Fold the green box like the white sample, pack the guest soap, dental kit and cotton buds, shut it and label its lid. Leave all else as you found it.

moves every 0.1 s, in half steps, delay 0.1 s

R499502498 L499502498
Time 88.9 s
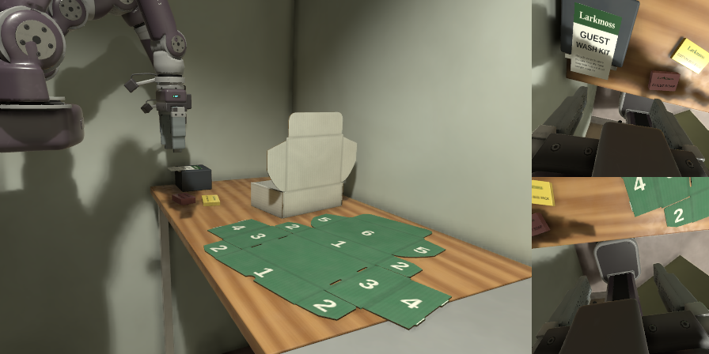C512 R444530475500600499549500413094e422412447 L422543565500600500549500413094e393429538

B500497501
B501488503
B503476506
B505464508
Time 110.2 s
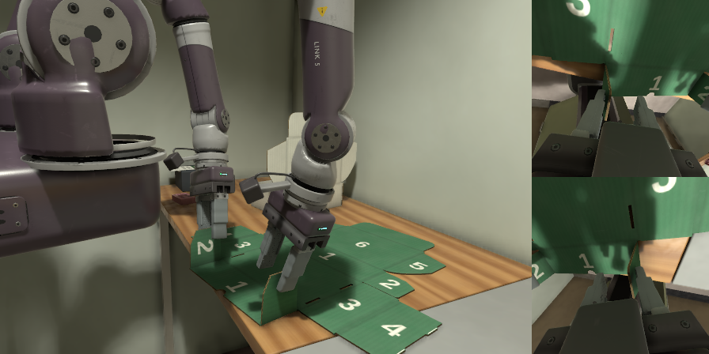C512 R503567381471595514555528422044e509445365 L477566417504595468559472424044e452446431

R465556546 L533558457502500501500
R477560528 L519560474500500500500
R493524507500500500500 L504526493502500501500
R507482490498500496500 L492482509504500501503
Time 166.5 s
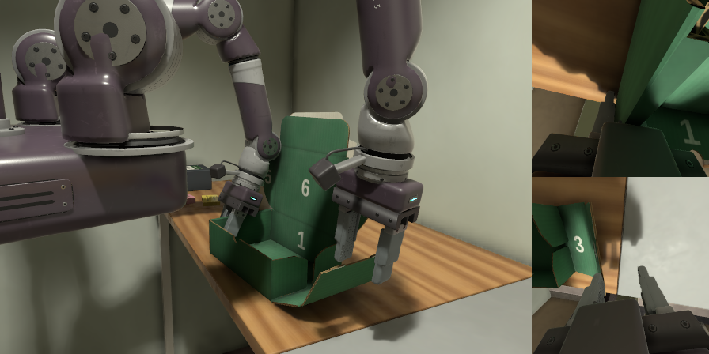C512 R533558363491599514559517421051e518435353 L477577439462589476554500416019e476462445

R500570500508502505497
R500530500
R500504500500500500497
hold
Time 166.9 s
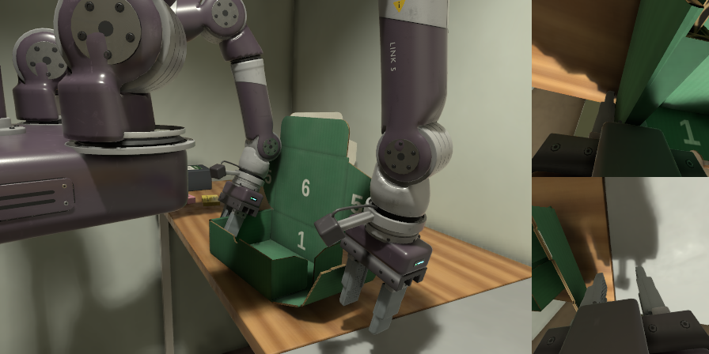C512 R533572361487597520552524418045e525448349 L477577439462589476554500416019e477461445

R500502500500500500497
hold
R500502500501500498497
hold
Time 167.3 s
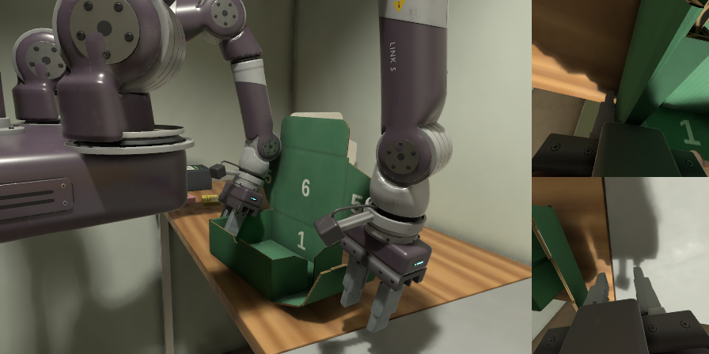C512 R533572361487597520552524418039e526448349 L477577439462589476554500416019e477461445

R499502502498500499497
hold
R499502502500500500497
hold
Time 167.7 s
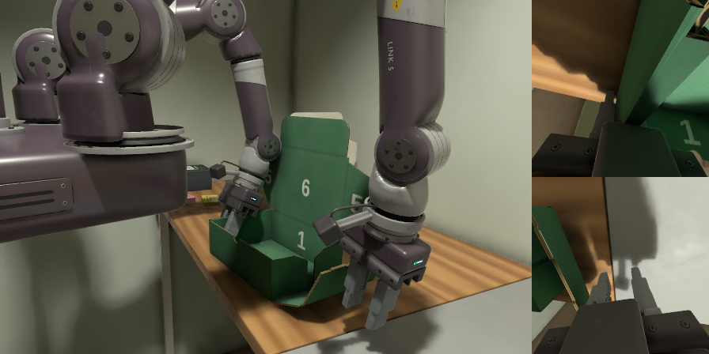C512 R533572362487597520552524418033e525448350 L477577439462589476554500416019e477461445

R497506505503500502510
R487514520508500505500
R478510534513500509514
R476482537513498509500
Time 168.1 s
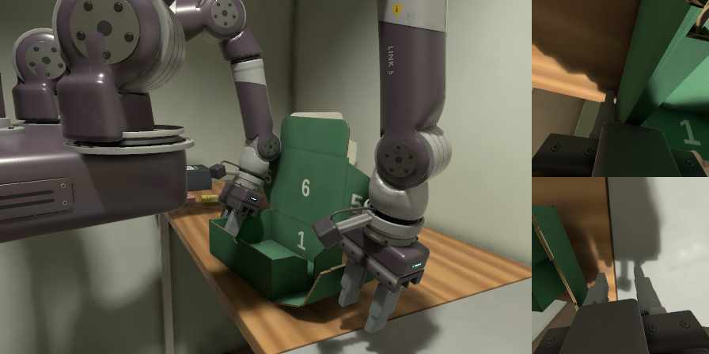C512 R532573363485596523552527419040e526449350 L477577439462589476554500416019e477461445

R476458537515500510506
R471454545520500513500
R466464552525500516503
R463474557527500517500
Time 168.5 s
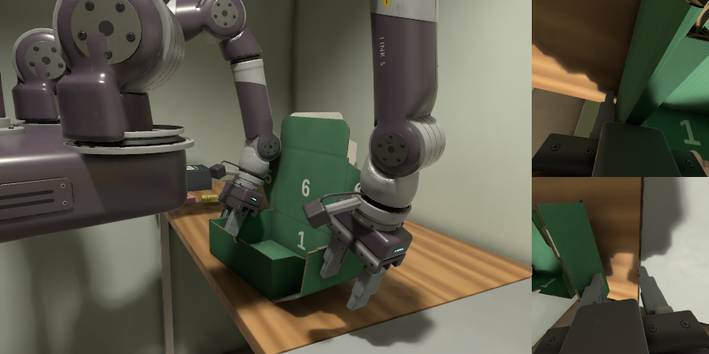C512 R527566372478592534549540423050e523446351 L477577439462589476554500416019e477461445

R459484559523500515500
R459494559517500511500
R463504557510500507500
R469514551503500499500
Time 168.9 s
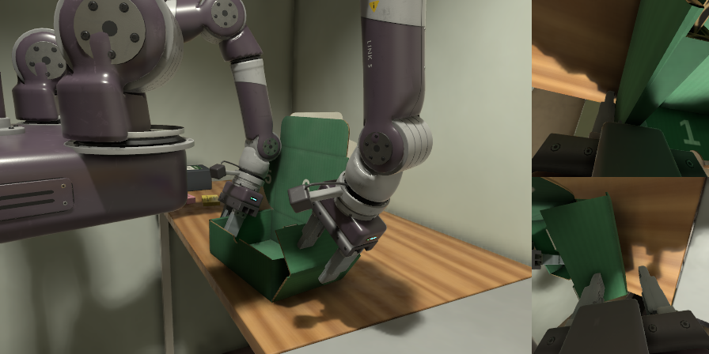C512 R519562384469583547544556430053e522447355 L477577439462589476554500416019e477461445

R472518544494500494500
R474516536488500492500
R479512529486500493500
R483510522487500494500
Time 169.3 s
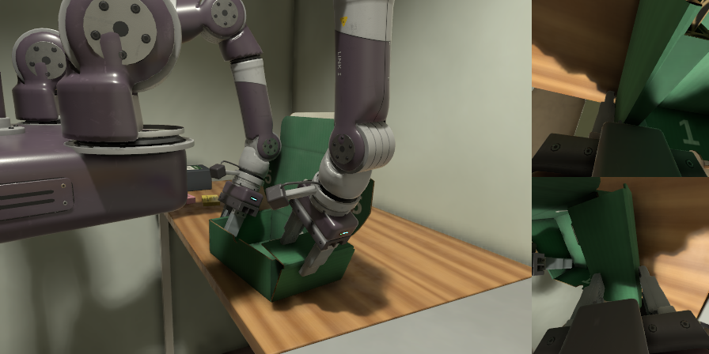C512 R513565393471585544546553429053e518447364 L477577439462589476554500416019e477461445

R486512515481498497497
R485518505462494499500
R483526496447492501497
R484532492443492503500
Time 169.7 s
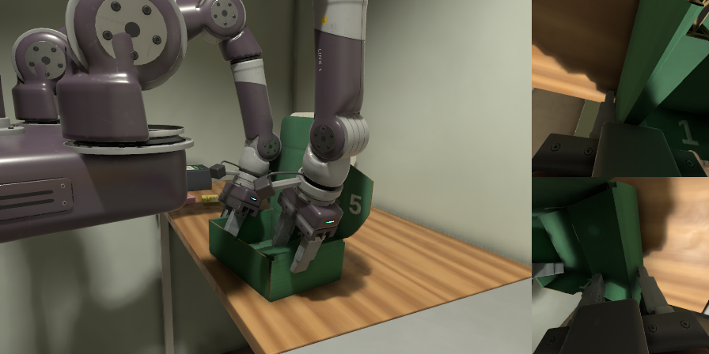C512 R510567396473592528549538421050e515445374 L477577439462589476554500416019e477461445

R486538488447492508497
R488540485456492509500 L497508498
R493540481466494509497
R497534479477496502500
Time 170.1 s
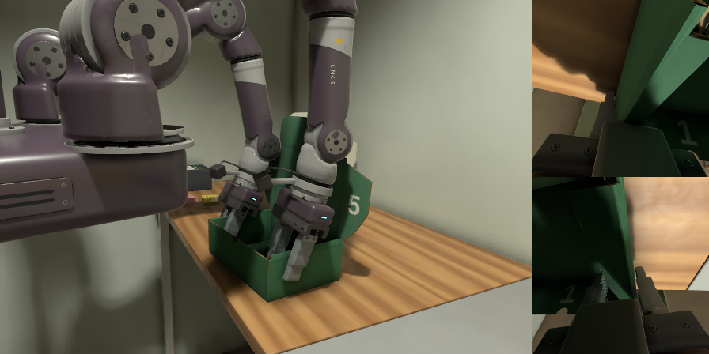C512 R507574394468594490553509416045e518450393 L477577439462589476554500416020e477461445

R501526479488498497497
R502516487
R502510489498500499497
hold
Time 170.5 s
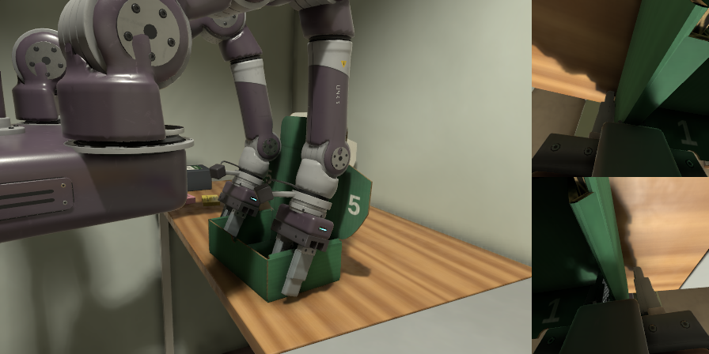C512 R507578391468593480554500416039e519456397 L477577439462589476554500416019e477461445

R499506494500500500497
hold
R498506496499502502497
hold
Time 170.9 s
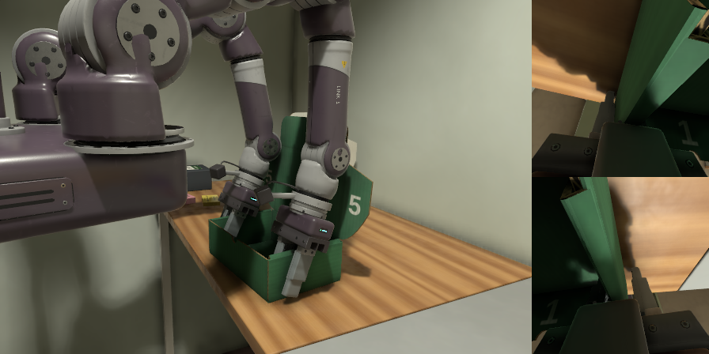C512 R508579390469593480555500416034e519456396 L477577439462589476553500415019e477461445

R498504496499502502497
hold
R499504494499500502497
hold
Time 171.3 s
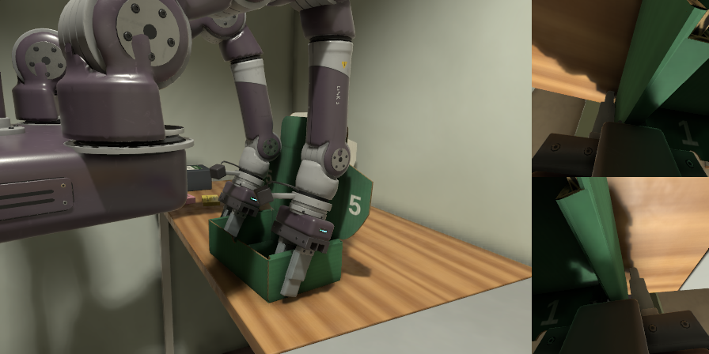C512 R507579390469593480554500416028e519456396 L477577439462589476553500415019e477461445

R498504496499500502497
hold
R498504496499502502497
hold
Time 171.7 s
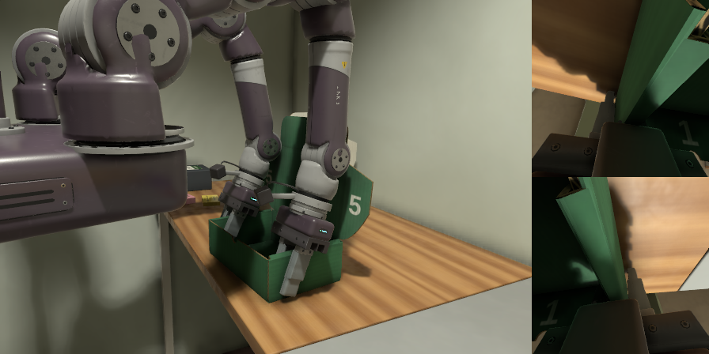C512 R508579390469593480555500416023e519456396 L477577439462589476553500415019e477461445

R499504497499502502497
hold
hold
R499504497499500502497
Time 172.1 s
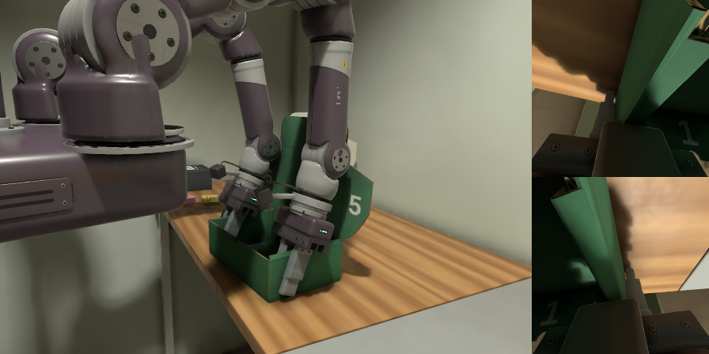C512 R508579390469593480554500416018e519456396 L477577439462589476553500415019e477461445

hold
hold
hold
hold
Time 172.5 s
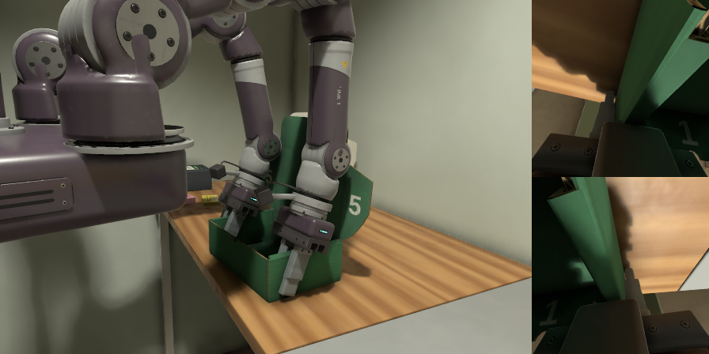C512 R508579390469593480554500416016e519456396 L477577439462589476553500415019e477461445

R498502499
R498500499498500503503
R498502499
R498504499500500500500
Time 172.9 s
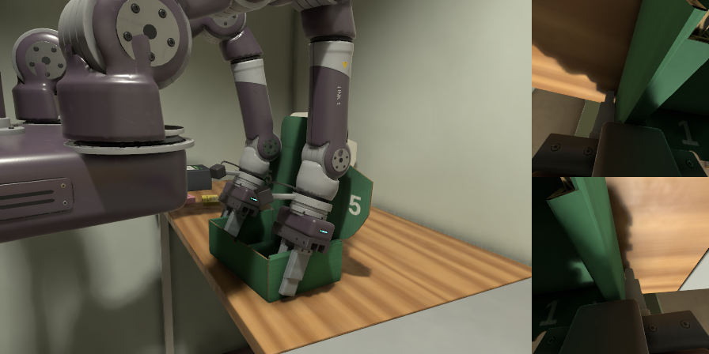C512 R508579390469593480554500416018e519456396 L477577439462589476553500415019e477461445

hold
hold
hold
R498504499499500502497
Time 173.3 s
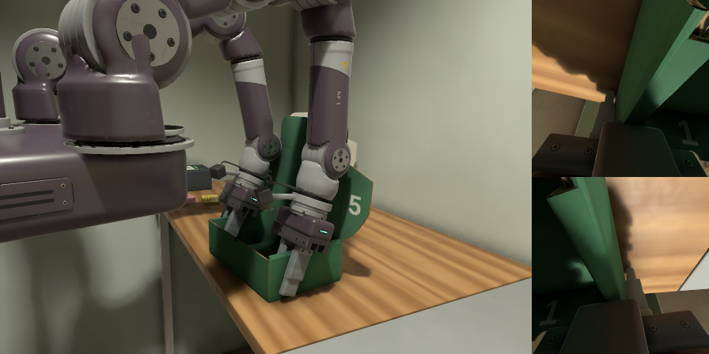C512 R508579390469593480554500416019e519456396 L477577439462589476553500415019e477461445

R498504499499500502496
hold
hold
hold
hold
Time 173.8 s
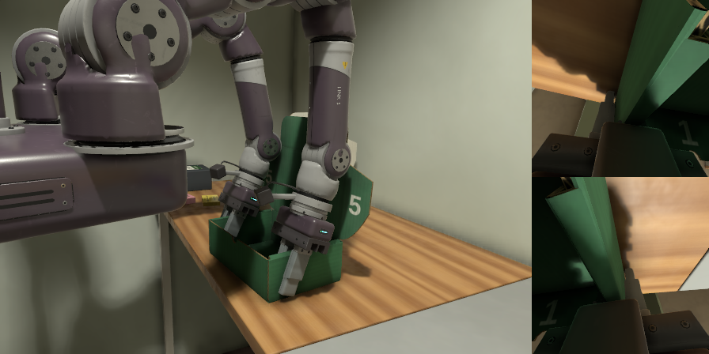C512 R508579390469593480555500416016e519456396 L477577438462589476553500415019e477461445

R498502499500500500492
R498502499500500500492
R498502499499500502494
hold
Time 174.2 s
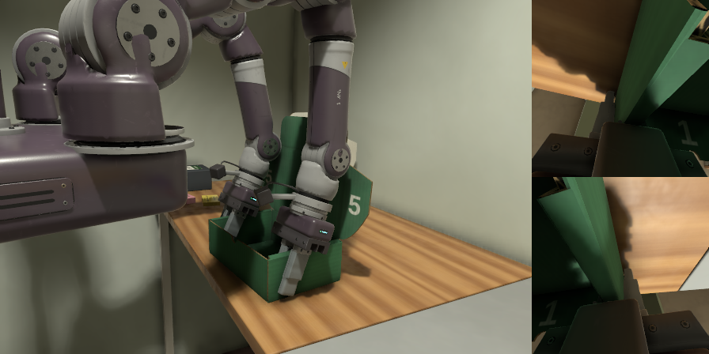C512 R508579390469593480554500416013e519456396 L477577439462589476554500416019e477461445

hold
R497498498491498513508
R495494497485498523500
R490502493481498528508
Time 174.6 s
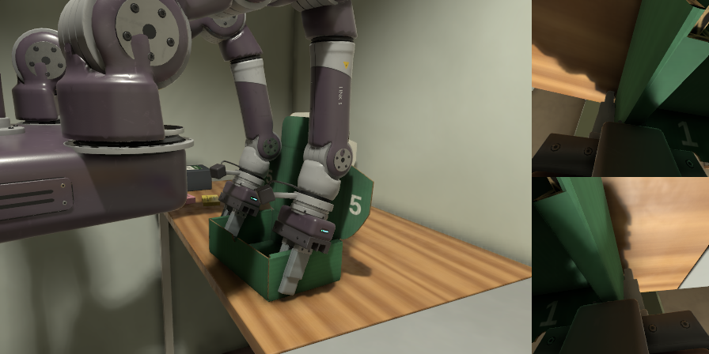C512 R508578390466591478554500416014e519456396 L478577439463590476554500416019e477461445

R486512493481498528500
R486518493481500528508
R487520491480500530500
R487520491482500531508
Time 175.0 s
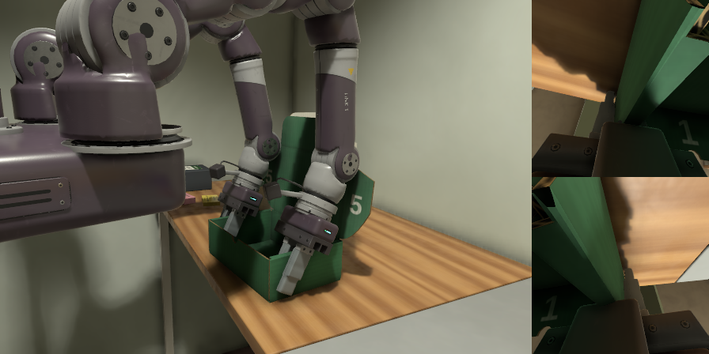C512 R507578389459587473554499416015e521459397 L477577438462589476554500416019e477461445

R488520492482500531500
hold
R490524493
hold
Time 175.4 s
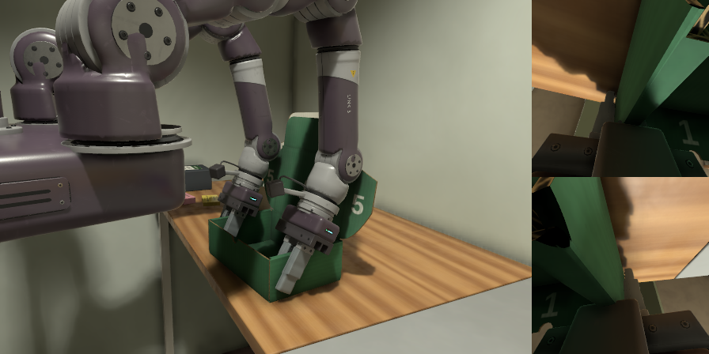C512 R506577389456585471554500416014e521460397 L477577438462589476554500416019e477462445

hold
hold
hold
hold
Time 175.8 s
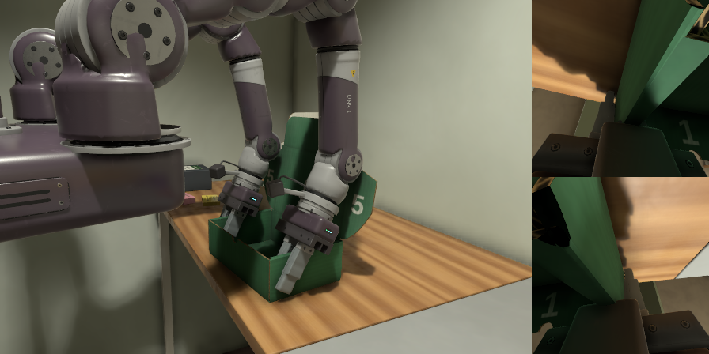C512 R506577389456585471554500416014e521460397 L477577438462589476554500416019e477462445

hold
hold
R495524497496500507500 L497508501503500495497
R502522501508502488500 L498506503509500487496
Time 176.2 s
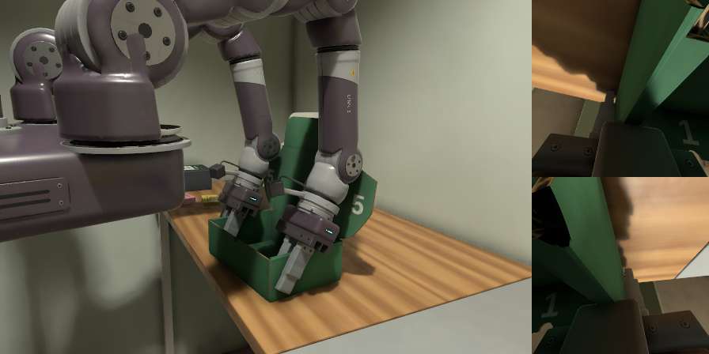C512 R506577389457586472554500416014e521460397 L477577439463590476554500416019e477462445

R505518503516502475500 L498502503511500483500
R505512503522502466500 L502498504513502480497
R504506501516500475500 L501498503509502487500
hold
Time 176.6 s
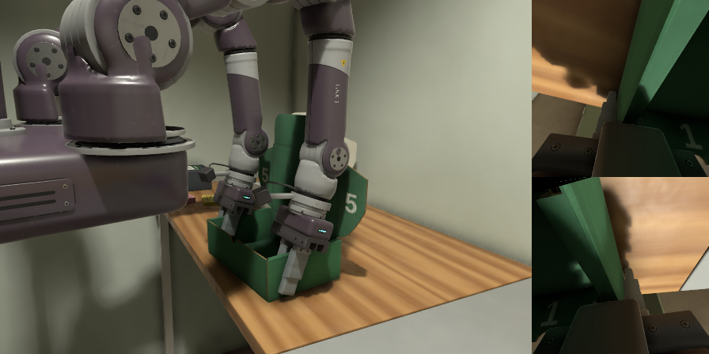C512 R508579390473595483553500415014e519455396 L477577439475595484553500415014e475457444

hold
hold
B500501500
B501506499
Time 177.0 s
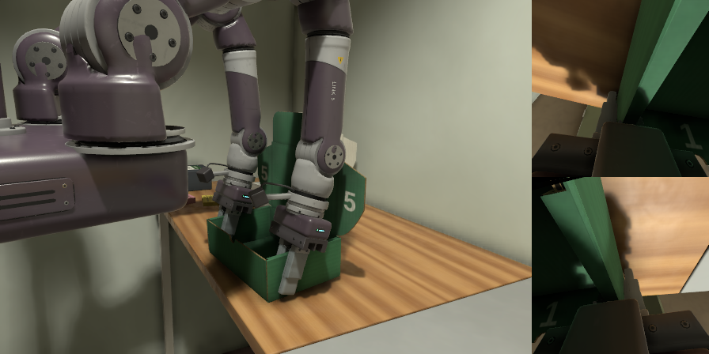C512 R508579390474595484553500415014e518454396 L477577439475596485553500415014e475456443

B503517498
B506530496
B508542494
B509551493
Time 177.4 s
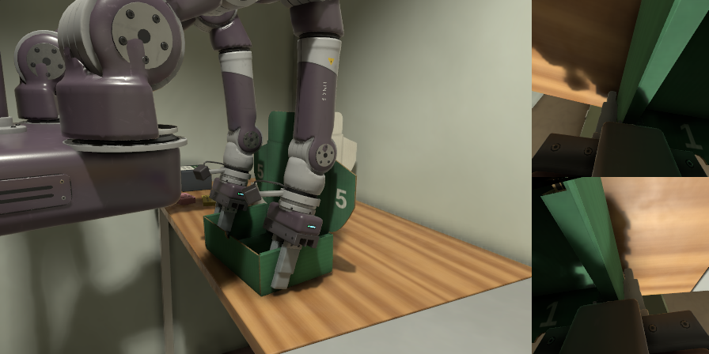C512 R504579397474595484552501415014e515454401 L474577446475596485552500415014e472456449

B510558492
R498504499 B511562492
B512564491
B512563491
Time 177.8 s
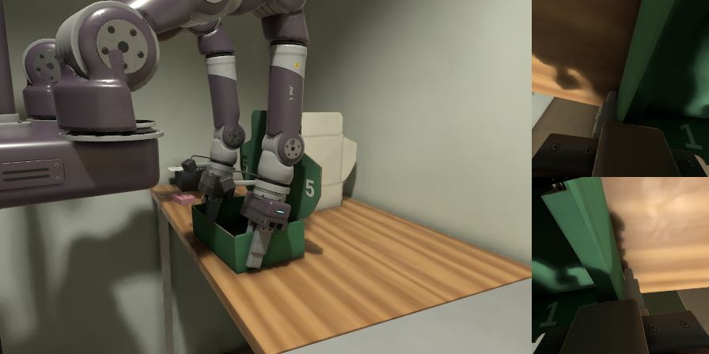C512 R492579418474595485550500414014e504454420 L463577468475596486550500413014e462456469

B511560492
B510555493
B508547494
B506537495
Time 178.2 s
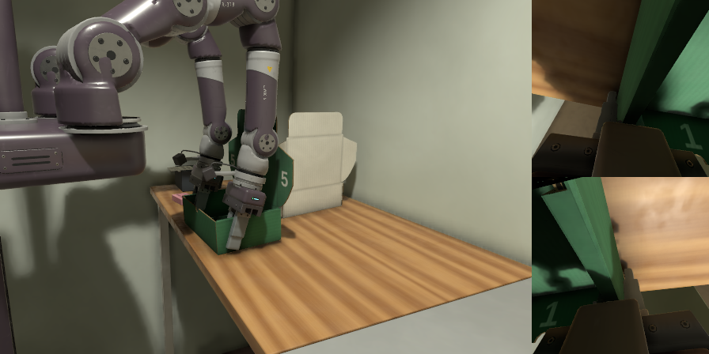C512 R480579439473595485548500413014e492454441 L453577490474596486548500412014e452456491

B505526496
B503514498
hold
hold
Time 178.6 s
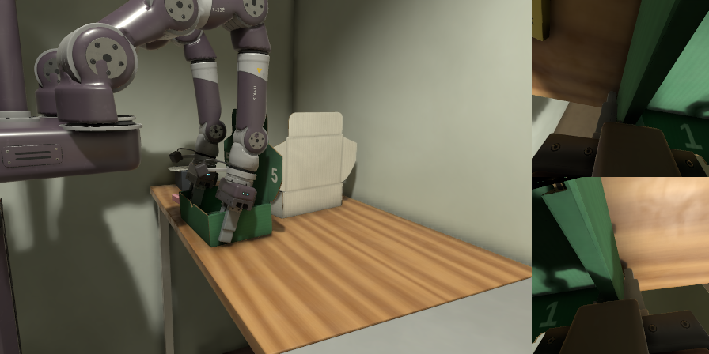C512 R476579447473595485548500412014e487454451 L449577498474596486547500412014e448456501

hold
hold
hold
hold
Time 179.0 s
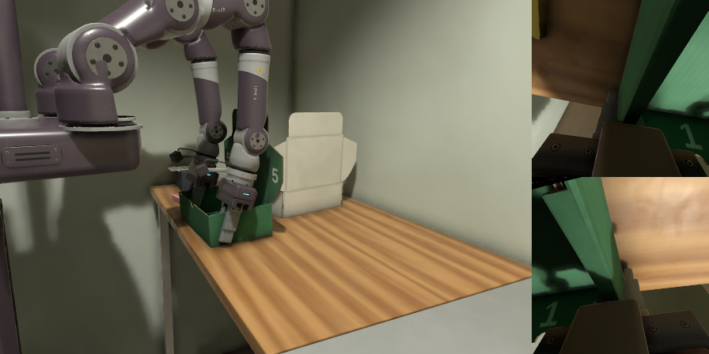C512 R477579446473595486548500412014e487454451 L449577497474596486547500412014e448456501

hold
R498486499503502495518 L502486501502502497518
R498470499505504491522 L504468505504502493522
R502452501507502488500 L504450505506502490500
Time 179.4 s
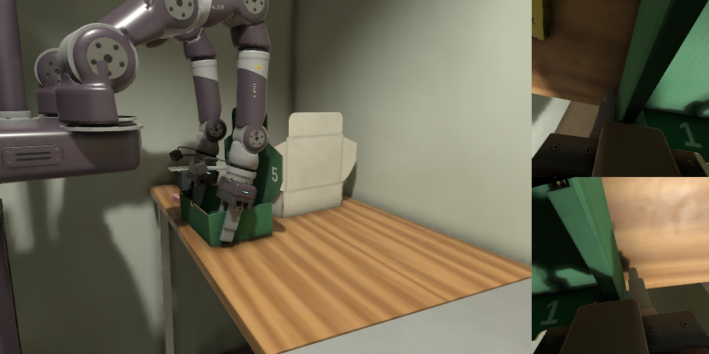C512 R477577446475596487547500412036e487453451 L450575498476596487546500411034e447455501

R505442503506500485503 L506442506507500488504
R510434503509498484500 L508436507506504485500
R514430503511494485500 L506438515506510485506
R524422498513476489500 L494450536507534488500
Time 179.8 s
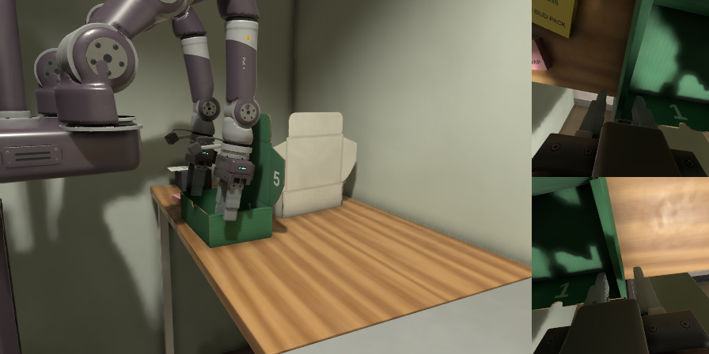C512 R478563447485599493547501412039e480440446 L451562499485599492544500410046e440442499

R536416493516458493500 L479468557504560493505
R548420488517442494500 L471484568502572497500
R552432486518430492500 L469498572503574499506
R556444486519426490500 L467510571503576502500
